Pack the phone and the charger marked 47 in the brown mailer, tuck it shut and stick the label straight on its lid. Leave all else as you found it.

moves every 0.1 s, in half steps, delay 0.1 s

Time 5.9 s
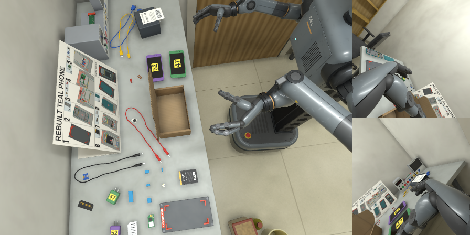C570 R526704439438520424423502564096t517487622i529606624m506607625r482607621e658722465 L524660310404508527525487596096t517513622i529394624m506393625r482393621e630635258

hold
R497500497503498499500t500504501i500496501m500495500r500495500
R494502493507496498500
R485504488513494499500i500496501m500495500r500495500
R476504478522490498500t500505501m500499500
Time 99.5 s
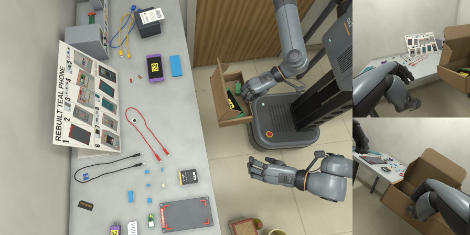C570 R566708341475595481407471479000t517538623i524553624m506550624r487549620e592640439 L567703277479584551598517512048t517485624i526421625m506421624r485421621e683703266

R500482500e500484500 L502486501e502486501
Re502492501 L500490500e500494500
hold
hold
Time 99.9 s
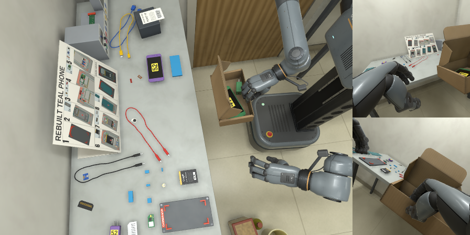C570 R566706341475595481407471479000t517538623i524553624m506550624r487549620e592638439 L567700277479583551598517512048t517485624i526421625m506421624r485421621e683701266

R502496501
B504500500
B514500500
B528500500
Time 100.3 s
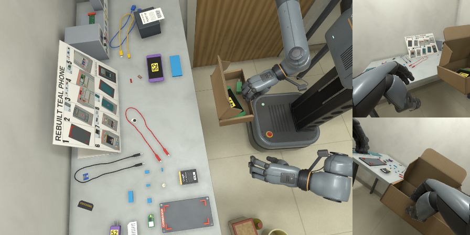C570 R565706341474595481407471479000t517538623i524553624m506550624r487549620e590638439 L567700277479583551598518512048t517485624i526421625m506421624r485421621e680701266

B542500500
B552500500
L493504502 B558500500
B560500500
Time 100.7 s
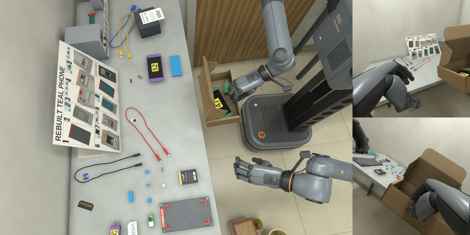C570 R545706340475595481407471479000t517538623i524553624m506550624r487549620e568638438 L547700275479583551598517512048t517485624i526421625m506421624r485421621e659701265

B559500500
B554500500
B546500500
B536500500
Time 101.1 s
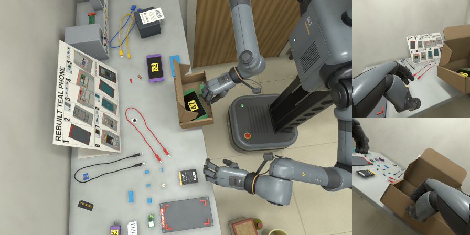C570 R520706339475595481406471479000t517538623i524553624m506550624r487549620e545638437 L522701274479584551598517512048t517485624i526421625m506421624r485421621e636701263

B522500500
B508500500
hold
hold
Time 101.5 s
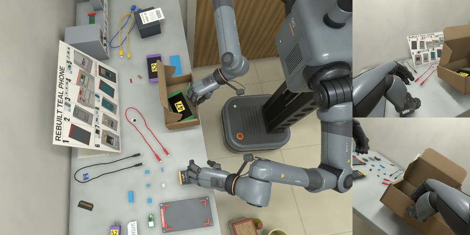C570 R512706338475595481406471479000t517538623i524553624m506550624r487549620e539638437 L513701274479584551598517512048t517485624i526421625m506421624r485421621e630701263

hold
hold
hold
hold
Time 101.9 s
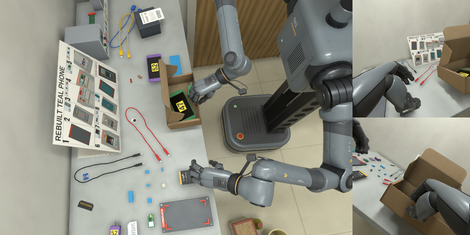C570 R513706338475595481406471479000t517538623i524553624m506550624r487549620e539638437 L514701274479584551598517512048t517485624i526421625m506421624r485421621e630701263

hold
hold
hold
R496504499500500504500 L490498505503502499500
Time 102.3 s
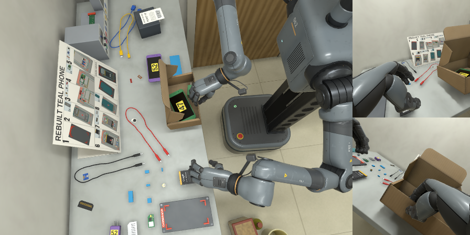C570 R513706338475595481407471479000t517538623i524553624m506550624r487549620e539638437 L514700274479583551598517512048t517485624i526421625m506421624r485421621e630701263

R491512495500500506500 L479496511505502498500
R484524492500498511500 L461494518508504496500
R478532490499498515500 L447494523511506498500
R474538488498498518500 L435492527514506497500
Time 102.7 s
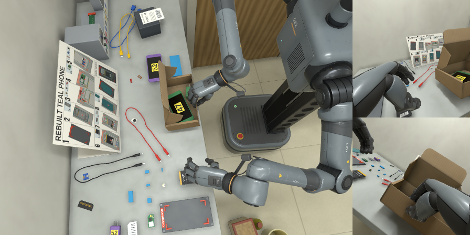C570 R510710337470593481408466479000t517538623i524553624m506550624r487549620e538641434 L508699277482581555598515510048t517485624i526421625m506421624r485421621e621700261

R474542488498498518500t502523490i499482491 L431490530515508495500
R478538490499498515500 L431488530515508495500
R483532494500498513500 L431490532514506497500
R489526496 L432490533514506497500
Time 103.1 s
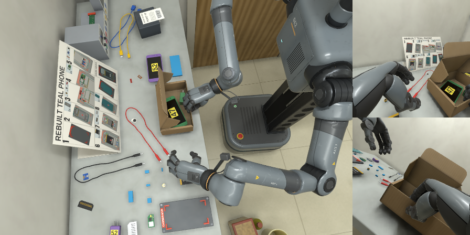C570 R504719334460589479413456478000t517537623i524553624m506550624r487549620e538646429 L493697284489575565599510506048t517485624i526421625m506421624r485421621e604697262

R494522498500500504500 L432490533514508497500
R497516501 L431490532517508495500
R499514502 L429490529517506495500
R500508500 L434490529514506497500
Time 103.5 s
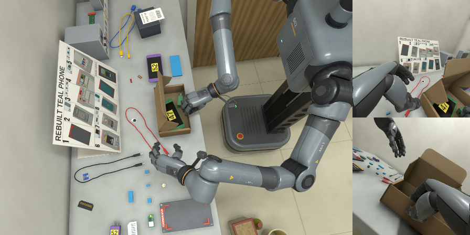C570 R503723334458588479414454478000t517537623i524553624m506550624r487549620e537649428 L478695291496567574600506500048t517485624i526421625m506421624r485421621e587695267

R500502500 L441492527511506498500
R502502501 L456494520507504498500
L472496513505502498500
hold
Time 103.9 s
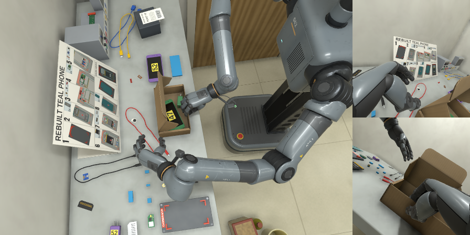C570 R503724334458588479414454478000t517538623i524553624m506550624r487549620e537649427 L467693296500561579600504496048t517485624i526421625m506421624r485421621e575692272

L497498501
hold
hold
R500502500 L501500509
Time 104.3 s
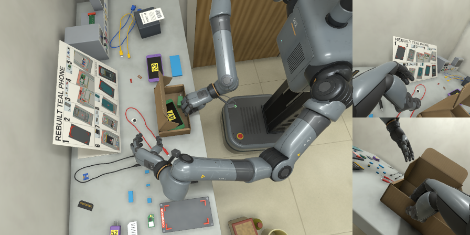C570 R503724334458588479414454478000t517538623i524553624m506550624r487549620e537649427 L466693297501560580600504496048t517485624i526421625m506421624r485421621e575691273

R500504500 L501500520
R500506500 L502500535
R500508500 L502500546
L503500555501500503500
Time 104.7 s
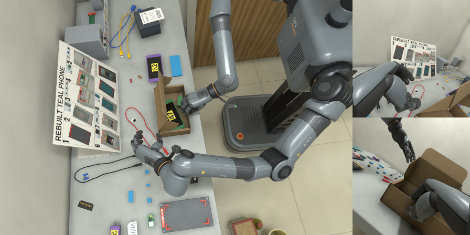C570 R503724334458588479414454478000t517538623i524553624m506550624r487549620e537649427 L466693302500560580600504496048t517485624i526421625m506421624r485421621e576694273

R500510500 L503500556
L507504550
L511504540
L516506525499500504500
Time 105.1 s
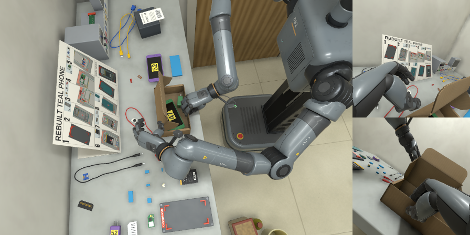C570 R503724334458588479414453478000t517538623i524553624m506550624r487549620e537650427 L467693314500560580600505497048t517485624i526421625m506421624r485421621e577697274

L523508513497498508500
L526510505496496511500
L526510503497496514500
L527512502496494516500
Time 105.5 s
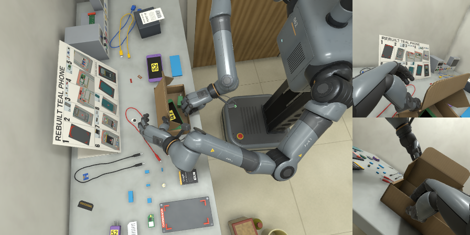C570 R503724334458588479414453478000t517538623i524553624m506550624r487549620e537650427 L472695316494562578599512499048t517485624i526421625m506421624r485421621e585702272

L527514502494494517500
L525516503494496515500
L520514503495496513500
L514512503496496511500t500501500e529512496
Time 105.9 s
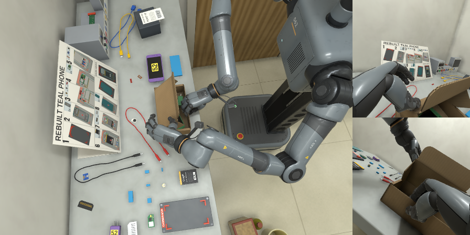C570 R503724334458588479414453478000t517538623i524553624m506550624r487549620e537650427 L478698317483564575597523502047t517485624i526421625m506421624r485421621e594707272

L508508501499498508500e521506495
Lt500502500e511504500
L500504500500500500500
hold
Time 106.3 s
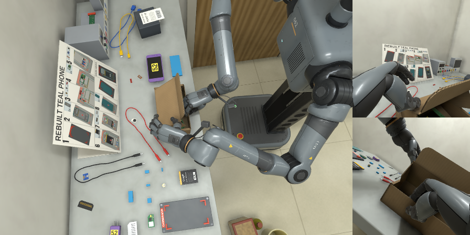C570 R503724334458588479414453478000t517538623i524553624m506550624r487549620e537649427 L479699317479564574596528503047t517484623i526421625m506421624r485421621e597708271

Lt499503500
hold
L500504500499498502500
R498510499501500498500t501517494i499486494m500491495r500498499 L501508498499498504500
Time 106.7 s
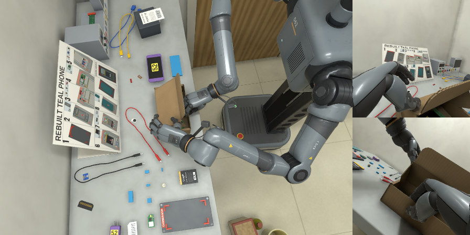C570 R503724334458588479414453478000t517538623i524553624m506550624r487549620e537649427 L479699317479564574596528503047t517485623i526421625m506421624r485421621e597708271

Rt500506498i500495498m500497498r500499500 L503510497498498506500
R500506500500500500500t500499500i500501500m500501500r500501500 L503510497498498506500
R500500500497502501500t500499500i500501500m500501500r500501500 L503508497499498504500t499503500
R500490500495504502500t500498500i500501500m500501500r500502499
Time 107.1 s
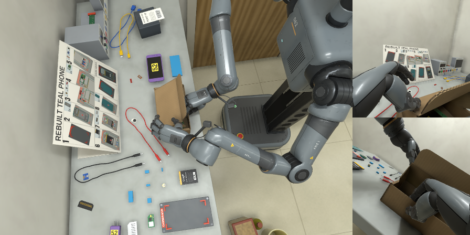C570 R503724334458588478414454478000t517537623i524555625m506552624r487550621e537649428 L480701317475565572595532504048t517485623i526421625m506421624r485421621e599709272

R504476501492506504500t500497500i500501499m500502499r500502500 Lt498503500
R510462502488508504500t500495500i501506499m500508500r500505500
R525458503489508502500t500494501i501508500m500510500r499509500
R538458506493508502500t500496500i501507500r499509500
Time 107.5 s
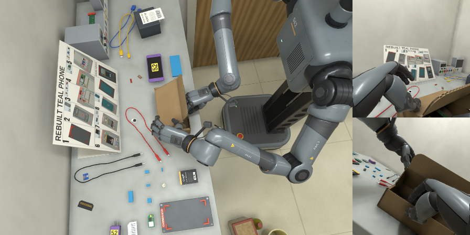C570 R504719334455586474414451486010t517532623i525559624m506558624r487554620e537647429 L480701316475565572595532505048t517486623i526421625m506421624r485421621e600709272

R557462508t500499500i500503500r499507501 L502502501t499502501
R570464507 L504504501499498504500
R576468507499502497500 L506510500497496508500
R572470507498504495500i500499501 L511516500496494511500t499501500
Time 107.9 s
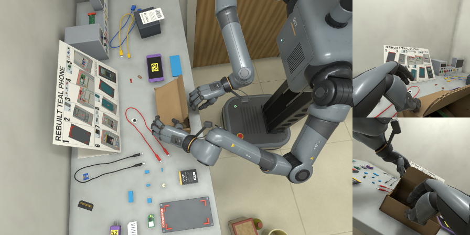C570 R517710336454585474414450489017t517530623i525564624m506563624r486563621e538643428 L481702316473565571594534505049t516486624i526421625m506421624r485421621e601710272

R552470502499508487500e502494494 L513522500494494517500
R533472497499514480500e500504496 L513528499492492521500
R515474493499518474500 L513530500493490519500
R501476492498518471500 L510530502492492516500t499502499
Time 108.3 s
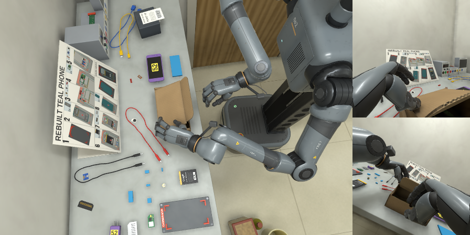C570 R528704336462589476408460497017t517530623i525563625m506563624r486563621e538642427 L483706316461564566589545509047t517485624i526421625m506421624r485421621e609715275

R484478492498516476500 L506526502493494512500
R467482492497512484500t500497501i500504500m500503501r500504500 L502522501497496509500
R446488491499506491500t500491501i501509500m500509501r499509500 L500514500498498506500t498503500
R431490491500502496500t500486500i501514499m500514500r499513500
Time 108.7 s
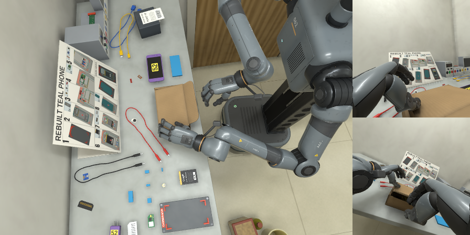C570 R524699334474594478404475508020t517529624i525565625m506565625r486565621e538643428 L484711316453563562584553510047t517485623i526421625m506421624r485421621e613718278

R424492491t500483500i502517500m500514500r498517500 Lt498503500
R424494491t500482500i502517500m500516500r499513500 L500504500
R431502491t500487500i501513500m500513500r499513500
R441512491
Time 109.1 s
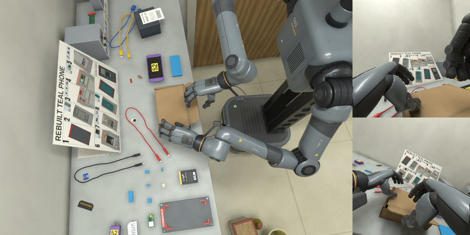C570 R508698332475594478403476508060t517509624i527585625m506584625r484583621e538644429 L484711316453563562584553510048t517485623i526421625m506421624r485421621e613718278

R456522492
R468526495
R480524497m500501500
R488516498
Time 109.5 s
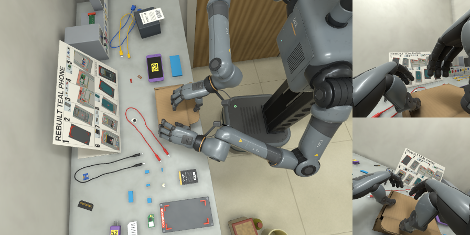C570 R499703331475594478403476508069t517504624i528590625m506589625r484590621e538647427 L484711316453563562584553510048t517485623i526421625m506421624r485421621e613718278

R494508498 Lt498503501
R498502499
hold
Lt498503500
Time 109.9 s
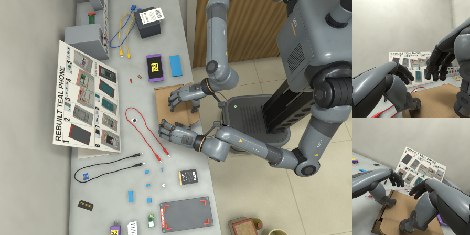C570 R498704330475594478403476508070t517504624i528590625m506590625r484590621e537648427 L484711316453563562584553510048t517485624i526421625m506421624r485421621e613718278

hold
L498506499
R500502500501500498500t500497500i500503500m500503500r500503500 L499510497
R501512498500500494500t500491500i501508500m500508500r499509500 L501512498
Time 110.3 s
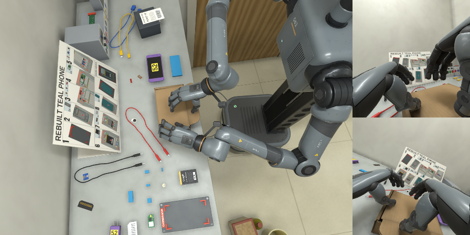C570 R498704331475594478403476508071t517503624i528591625m506591625r484590621e537648427 L484712316453563562584553510048t517486624i526421625m506421624r485421621e613718278

R500522496498500489500t500487499i501512500m500513500r499511500 L501514496
R500528494499500485500t500487498i501511499m500514500r499513500
R500532494499500485500i501507498 L499506497t498503499
R501530496498500489500t500495499
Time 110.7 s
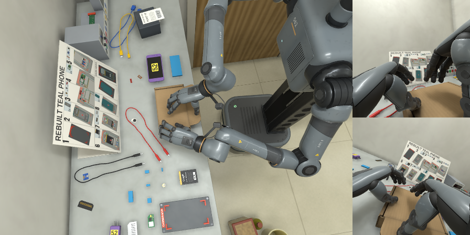C570 R498710329485596477401486508096t517489622i529603625m506606625r482605622e537651426 L484713315453563562584553510047t518485624i526421625m506421624r485421621e613718278

R503528499498500493500t500497499 L499502497500498500500
R502522501t500497499e498518499 L498492493t496504500
R502518501 L494484487501498498500
R502512501 L478484479503494491500
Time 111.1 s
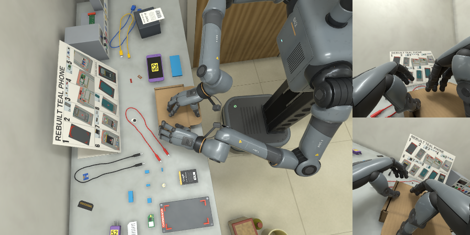C570 R498715329488596476401490509096t517487622i529602625m506607625r482606622e537655427 L484712314453563562585552512050t515488623i526421625m506421624r485421621e613718278

R502506501 L461492473506488483500t501498500
L447504472509484476500t502497500
L437510475512480473500
L430508483512478473500
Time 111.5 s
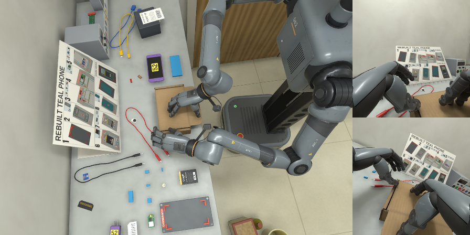C570 R499715329488596476401490508096t517486622i529602625m506607625r482606622e537655427 L473712308457566561590536525048t516486623i526421625m506421624r485421621e601718280

L429508489510480472500
L434516499510480472500t501500500
Rt499500500 L444528507512480473500
R503504499500500504500t499500500 L464542510512480474500
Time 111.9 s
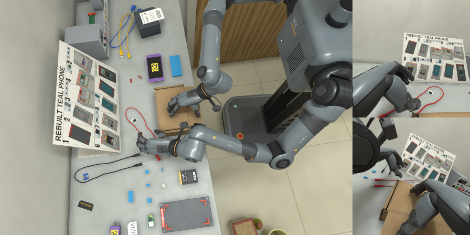C570 R499715329488596476401490509096t517486622i529602625m506607625r482606622e537655427 L459716307463569562591513540048t517486623i526421625m506421624r485421621e586716287

R504506500502500507500 L485546512508482477500
R509510499503500514500 L504534508506488485500
R513514500502500522500 L515518506503494492500
R515520501503500531500 L514508503
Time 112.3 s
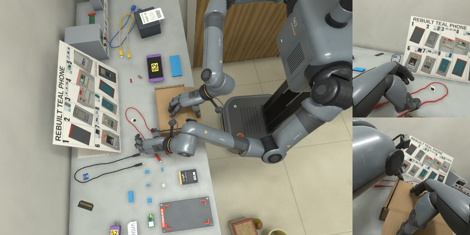C570 R500717330479595478402480508096t517487622i529602625m506607625r482607621e537654425 L459724309465570562587500549048t517486623i526421625m506421624r485421621e584717290

R517524500504500536500
R518524498504500536500e506494466
R513522499503500533500e508486454
R504518500503500527500r500500499e510482457
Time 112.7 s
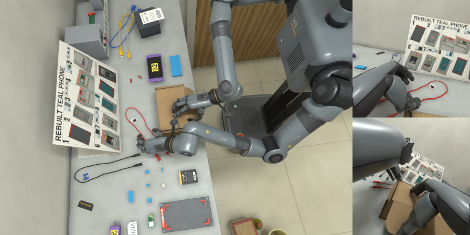C570 R503721329456588479410457508096t517485621i529602625m506607625r482608621e538653418 L460724309465571562587500549047t517484623i526421625m506421624r485421621e585718290

R494512498503500520500t500502501r500499500e509488465 Lt499502501
R482502498501500515500t501504502r500499500e506490477
R475496499500500511500t501505502e505488487 Lt499503500
R471492498t501507503e503492492
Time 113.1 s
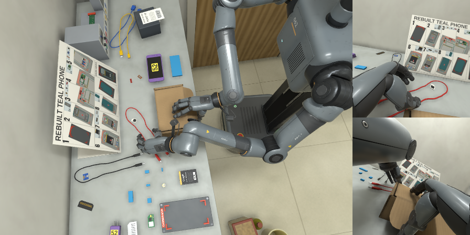C570 R500722329448583480415448506096t516481619i529602625m506607625r482607621e540650413 L460724309465571562587500549045t517482624i526421625m506421624r485421621e585717290

R471486498499502502500t502510504e501494498
R473480498498502495500t502511504 Lt498507500
R475474499498502489500t502511504
R478470501498502482500 Lt498508500
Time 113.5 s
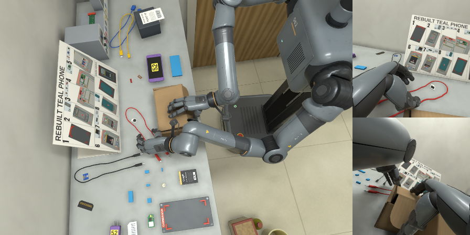C570 R496719328451585480413451507096t516486621i529602625m506607625r482607621e540648415 L459724309465571562587500549045t517482624i526421625m506421624r485421621e585717290

R480466501497500480500t502509503 Lt498508500
R483466500496500482500t502507502 Lt498508500
R485468499497500484500t501504501i500499500m500497500r500497500
R488472498t501500500i500497500m500495500r501494500 Lt499507499
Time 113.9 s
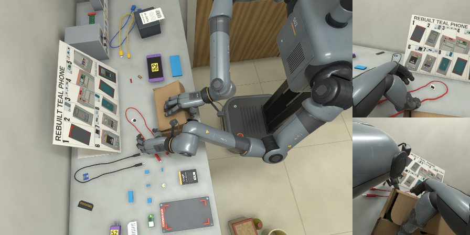C570 R493713328463591479407464507096t517490623i529601625m506607625r482606621e539645420 L459724309465571562587500549048t516485624i526421625m506421624r485421621e585717290

R490476498t500499500i500497500m500493500r501492500
R486484497500502496500i500500499m500490500
R482492498499502487500t501500500i500502498m500496500r500495500
R479500499498502478500m500496500r500496500
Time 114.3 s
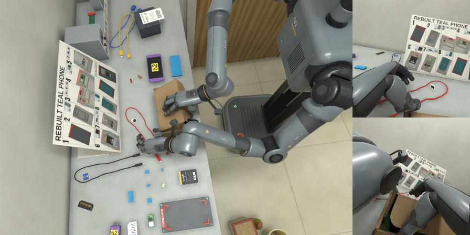C570 R491710328469593479405470507094t515485621i528595627m506597625r483598621e539644420 L459724309465571562587500549050t516487623i526421625m506421624r485421621e585717290

R481504499496500471500t502502501i500503498 Lt500504500
R485506501496500471500i500499499
R491508501496500477500t502514504i500497501m500499500r500497501 Lt500503500
R497512501497502484500t502512504i500498501r500497501
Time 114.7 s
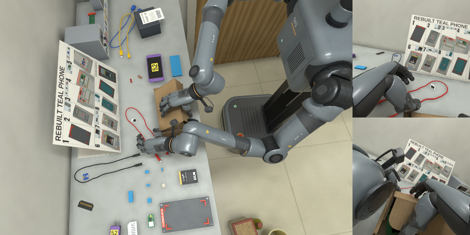C570 R489710327486596477401488507095t515484620i528595625m506596625r483598620e538647422 L460724309465571562587500549049t516487623i526421625m506421624r485421621e585717290

R506516502499502487500 Lt500503500
R511520504498502489500t501506502r500496501
R513516505497500490500t501509503i500499500m500496500r500497501
R517516506497500490500t501507502i500501500m500499500r500499501
